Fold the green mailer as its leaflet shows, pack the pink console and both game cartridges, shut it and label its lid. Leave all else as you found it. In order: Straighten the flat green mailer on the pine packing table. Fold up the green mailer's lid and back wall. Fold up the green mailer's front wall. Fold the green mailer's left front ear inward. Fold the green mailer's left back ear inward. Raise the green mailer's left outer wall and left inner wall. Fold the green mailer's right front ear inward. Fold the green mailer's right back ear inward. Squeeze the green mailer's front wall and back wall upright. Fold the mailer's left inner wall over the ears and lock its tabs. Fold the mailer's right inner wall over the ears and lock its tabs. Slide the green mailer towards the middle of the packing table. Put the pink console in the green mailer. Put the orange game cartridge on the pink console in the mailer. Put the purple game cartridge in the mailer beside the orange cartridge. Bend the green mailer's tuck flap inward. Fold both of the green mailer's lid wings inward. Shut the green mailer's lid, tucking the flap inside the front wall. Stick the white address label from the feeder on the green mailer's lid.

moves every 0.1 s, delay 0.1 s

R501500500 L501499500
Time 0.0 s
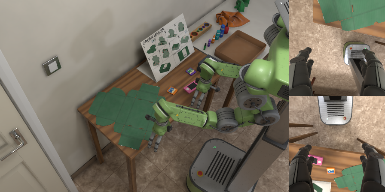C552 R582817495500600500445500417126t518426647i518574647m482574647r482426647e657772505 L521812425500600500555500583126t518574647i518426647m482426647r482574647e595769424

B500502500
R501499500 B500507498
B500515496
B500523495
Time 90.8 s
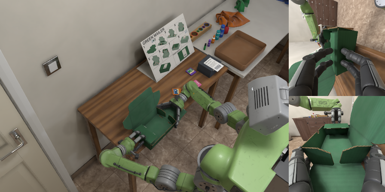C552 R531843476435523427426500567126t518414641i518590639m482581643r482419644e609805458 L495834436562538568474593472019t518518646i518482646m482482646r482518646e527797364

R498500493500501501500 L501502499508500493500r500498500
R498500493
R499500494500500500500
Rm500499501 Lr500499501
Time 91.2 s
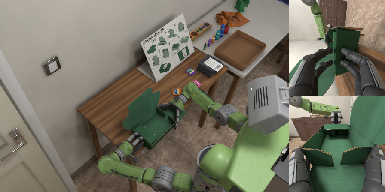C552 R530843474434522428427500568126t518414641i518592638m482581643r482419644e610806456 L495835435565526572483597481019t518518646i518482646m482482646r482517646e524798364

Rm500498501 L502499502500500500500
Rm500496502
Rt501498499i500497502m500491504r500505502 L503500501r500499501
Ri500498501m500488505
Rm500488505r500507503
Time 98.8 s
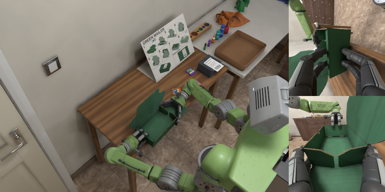C552 R533843481435522427425500567126t519416642i518582644m482576646r482422645e609803462 L499840441558546567469589466030t518520646i518474648m482475648r482521646e531800365

L503502500493501504500t500500499i500510497m500510497r500499500
L504498502489501509500t500504500i500505498m500504498r500503500
L505497502487501511500t500506501i500501499m500500499r500504501
L505497503487500511500t500505501r500504501
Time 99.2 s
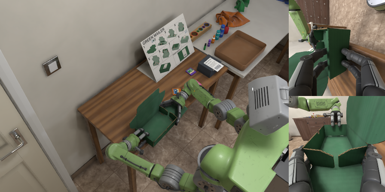C552 R533843481435522427425500567126t519416642i518582644m482576647r482422645e609803462 L499840442555556562463583458028t518520645i518476647m482476647r482521646e533799366

L505498503487500512500i500499500m500498500r500503501
L504500503487501512500
L504501503487501511500
L503501502489500510500t500501500m500501500
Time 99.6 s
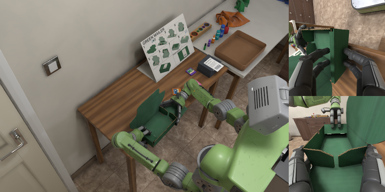C552 R533843481435522427425500566126t519416642i518582644m482576647r482422645e609803462 L501840443543576549450565443034t518525646i518474647m482474647r482526647e537797368

Lm500501500
Rm500499500 L501500500498500502500i500501500
Rm500502498
Rm500505497 Lr500499499
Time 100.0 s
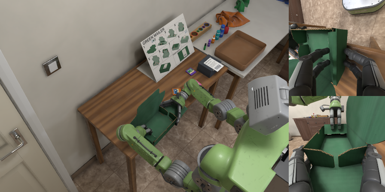C552 R533843481435522427425500566126t519416642i518582644m482576646r482422645e609803462 L501841443536584541444554437035t518525646i518474647m482474647r482526647e538796369

Rm500503497 L501500499499500501500t500497500m500504500
Ri500497502m500498500 L502502500495500504500t500495500m500501500r500499500
Ri500496502m500495502 L502503501492500508500t500498500r500499500
L502504501490500509500t500495498i500511497m500510497r500489497
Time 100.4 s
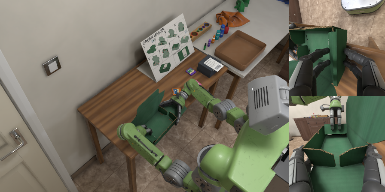C552 R533843481435522427425500566126t519416642i518583644m482579644r482425646e608803462 L501841443534586538443551435033t518524647i518474647m482476647r482526646e539796370

L502504500490500510500t500486495i500525491m500525491r500476492
Rm500496502 L501504499490500510500t500478490i500535483m500535483r500466484
Rm500493504r500506502 L500503499490500510500t500481491i500527487m500526487r500470486
L501502500490500509500t500483493i500520491m500519492r500472487
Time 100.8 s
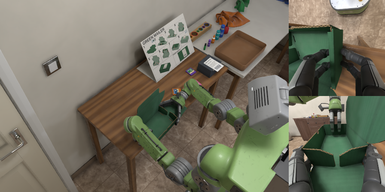C552 R533843481435522427425500566126t519416642i518582644m482577645r482424645e609803462 L501844443521595524437532429006t518513643i518491641m482492641r482514643e541796373

Rm500492504 L501502500490500509500i500519492m500518492
Rm500488505r500507503 L501503500490500510500
Rm500487505 L501505500490500509500
L500506500490500508500r500474485
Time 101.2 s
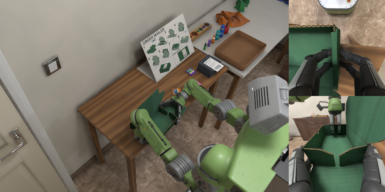C552 R533843481435522427425500567126t519416642i518581644m482577646r482424645e609803462 L501844443507599509434512426003t519511643i518492641m482493641r482513644e542795376

L500507499491500507500
L500507499493500506500
Lt500484492i500517493m500517493r500473485
L500506498500500500500
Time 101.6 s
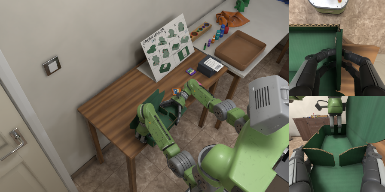C552 R533843481435522427426500567126t519416642i518581645m482577646r482424646e609803462 L501845443496600496434495425003t519512643i518492641m482494641r482513644e544794381

L499505498502500498500
hold
hold
L500506498t500489495i500511496m500511496r500481491
